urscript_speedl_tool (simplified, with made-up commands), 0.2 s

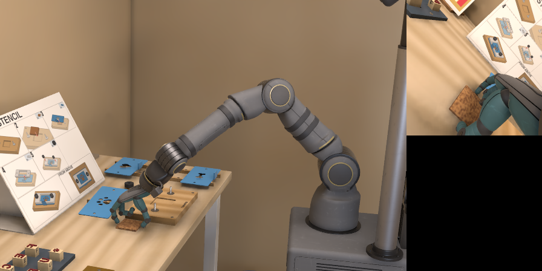R -166 692 1542, 0 100 0, -96 0 29, 41, tips 13 3 97, 12 75 99, 5 37 62. Base. Camera 1549, 1 28 96, 100 -4 0

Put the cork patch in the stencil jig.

speedl(in_tool([0.001, -0.004, 0.007, 0.00, 0.00, 0.00]), a=5)
rq_move(126)
set_thumb([0.000, 0.000, 0.000])
set_index([0.000, 0.000, 0.000])
set_middle([0.000, 0.000, 0.000])
set_base([0.000, 0.000, 0.00])
